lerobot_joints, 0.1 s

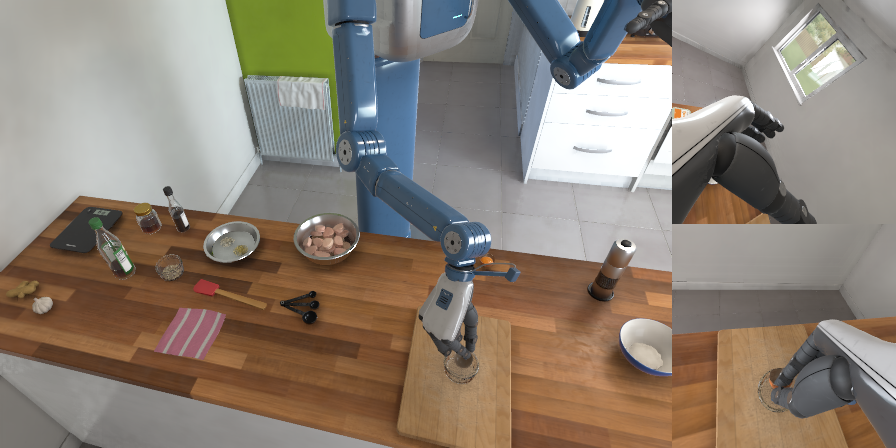R joints 26 16 -6 71 -4 -77 88, 840 -443 114, 25 27 -93, 18 -96 -23, 0, tips 21 56 177, 24 74 179, 9 62 100, -14 58 89, -30 56 80. L joints 37 18 -20 121 30 -71 105, 787 26 699, 37 -91 -17, -89 -40 21, 136, tips 21 15 175, 30 -148 177, 6 -149 178, -18 -150 173, -40 -147 146. Torso joints 751. Camera 1198 -928 1064, -65 32 -68, 50 86 -7
{"right_j1.pos": 25.6, "right_j2.pos": 16.4, "right_j3.pos": -6.0, "right_j4.pos": 71.1, "right_j5.pos": -4.4, "right_j6.pos": -77.3, "right_j7.pos": 88.4, "right_grip.pos": 0, "right_thumb_x.pos": 21.5, "right_thumb_y.pos": 55.6, "right_thumb_z.pos": 176.7, "right_index_x.pos": 23.9, "right_index_y.pos": 74.0, "right_index_z.pos": 178.7, "right_middle_x.pos": 9.2, "right_middle_y.pos": 62.0, "right_middle_z.pos": 100.2, "right_ring_x.pos": -13.6, "right_ring_y.pos": 57.9, "right_ring_z.pos": 89.3, "right_little_x.pos": -30.2, "right_little_y.pos": 56.5, "right_little_z.pos": 80.4, "left_j1.pos": 37.4, "left_j2.pos": 17.9, "left_j3.pos": -19.7, "left_j4.pos": 121.3, "left_j5.pos": 29.9, "left_j6.pos": -70.6, "left_j7.pos": 104.7, "left_grip.pos": 100, "left_thumb_x.pos": 21.3, "left_thumb_y.pos": 15.4, "left_thumb_z.pos": 175.3, "left_index_x.pos": 29.9, "left_index_y.pos": -148.4, "left_index_z.pos": 177.0, "left_middle_x.pos": 5.6, "left_middle_y.pos": -149.0, "left_middle_z.pos": 177.9, "left_ring_x.pos": -17.8, "left_ring_y.pos": -150.0, "left_ring_z.pos": 172.6, "left_little_x.pos": -39.9, "left_little_y.pos": -147.0, "left_little_z.pos": 145.9, "t1.pos": 750.9}

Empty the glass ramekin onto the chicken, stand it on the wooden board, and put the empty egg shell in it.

{"right_j1.pos": 25.6, "right_j2.pos": 16.4, "right_j3.pos": -6.1, "right_j4.pos": 71.1, "right_j5.pos": -4.5, "right_j6.pos": -77.2, "right_j7.pos": 88.5, "right_grip.pos": 0, "right_thumb_x.pos": 22.1, "right_thumb_y.pos": 59.5, "right_thumb_z.pos": 175.7, "right_index_x.pos": 24.4, "right_index_y.pos": 70.5, "right_index_z.pos": 177.8, "right_middle_x.pos": 9.2, "right_middle_y.pos": 62.1, "right_middle_z.pos": 100.4, "right_ring_x.pos": -13.7, "right_ring_y.pos": 58.1, "right_ring_z.pos": 89.2, "right_little_x.pos": -30.0, "right_little_y.pos": 55.9, "right_little_z.pos": 80.1, "left_j1.pos": 37.5, "left_j2.pos": 17.8, "left_j3.pos": -19.7, "left_j4.pos": 121.2, "left_j5.pos": 29.9, "left_j6.pos": -70.6, "left_j7.pos": 104.7, "left_grip.pos": 100, "left_thumb_x.pos": 21.3, "left_thumb_y.pos": 15.4, "left_thumb_z.pos": 175.3, "left_index_x.pos": 29.9, "left_index_y.pos": -148.4, "left_index_z.pos": 177.0, "left_middle_x.pos": 5.6, "left_middle_y.pos": -149.0, "left_middle_z.pos": 177.9, "left_ring_x.pos": -17.8, "left_ring_y.pos": -150.0, "left_ring_z.pos": 172.6, "left_little_x.pos": -39.9, "left_little_y.pos": -147.0, "left_little_z.pos": 145.9, "t1.pos": 750.9}
